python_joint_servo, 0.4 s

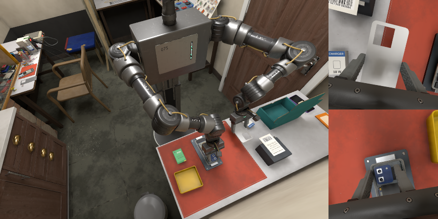R joints 77 -8 -112 72 -63 -27 -11, 552 36 49, 36 1 -93, 1 -100 0, 45. L joints 87 36 -118 120 -62 -35 -9, 470 246 104, 32 0 -95, 1 -100 0, 75. Torso joints 877. Base. Camera 744 -252 940, -57 13 -81, 35 93 -9
right.servo_j([1.341, -0.139, -1.959, 1.248, -1.091, -0.470, -0.195])
right.gripper.move(0.045)
left.servo_j([1.515, 0.628, -2.052, 2.099, -1.084, -0.610, -0.166])
left.gripper.move(0.075)
torso.move(0.877)
base.move(0.000, 0.000, 0.000)

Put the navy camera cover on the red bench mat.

right.servo_j([1.350, -0.135, -1.952, 1.266, -1.104, -0.472, -0.183])
right.gripper.move(0.024)
left.servo_j([1.516, 0.627, -2.052, 2.100, -1.086, -0.610, -0.163])
left.gripper.move(0.064)
